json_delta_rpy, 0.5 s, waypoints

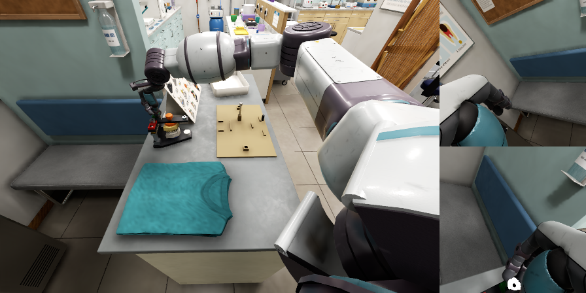R 829 -325 140, 0 0 -100, 100 -5 0, 13, tips 20 40 152, 34 71 154, 9 76 154. L 721 175 465, 0 0 -100, -100 0 0, 119, tips 22 14 152, 30 -130 154, 6 -130 154. Base. Head -47 45. Camera 168 -59 571, 48 -51 -71, -73 -68 0

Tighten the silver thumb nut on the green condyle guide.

{"right": {"position": {"x": 1.1, "y": 2.0, "z": -0.1}, "rotation": {"roll": -0.6, "pitch": -0.5, "yaw": -57.3}, "grip": 0.00, "thumb": {"thumb_x": 5.0, "thumb_y": 16.0, "thumb_z": -5.0}, "index": {"index_x": -1.7, "index_y": -6.6, "index_z": -2.4}, "middle": {"middle_x": -0.6, "middle_y": -10.7, "middle_z": -4.2}}, "left": {"position": {"x": 0.0, "y": -0.3, "z": 1.5}, "rotation": {"roll": 0.0, "pitch": -0.1, "yaw": 0.0}}, "base": {"forward": 0.0, "left": 0.1, "turn_left": 0.0}}
